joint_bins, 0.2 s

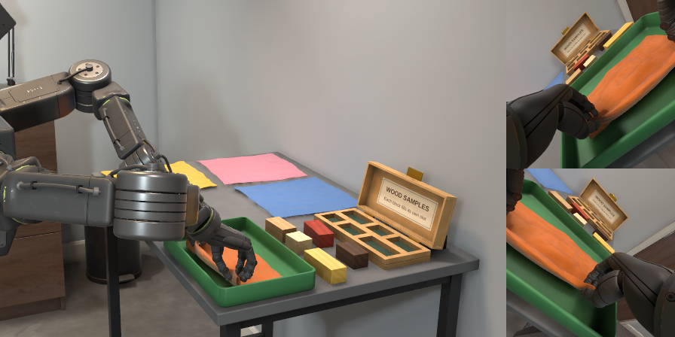R joints 108 63 -122 130 -138 63 -93, 484 -228 833, 8 0 -100, 99 -7 8, 6, tips 13 31 103, 17 48 105, 3 50 105, -11 51 102, -24 54 92. L joints 104 11 -114 109 53 -71 106, 497 -46 832, 8 -1 -100, -99 7 -8, 7, tips 13 -30 103, 18 -49 106, 3 -51 106, -12 -50 103, -24 -53 92. Torso joints 595. Base. Camera -97 -1324 1412, 47 83 -29, 87 -49 2

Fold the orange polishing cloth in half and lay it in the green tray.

129 126 129 125 135 128 124 89 128 126 128 128 132 128 128 131 128 129 129 128 128 128 128 128 128 129 125 134 129 123 92 128 130 128 128 126 127 128 125 127 129 127 128 128 128 128 128 128 128 128
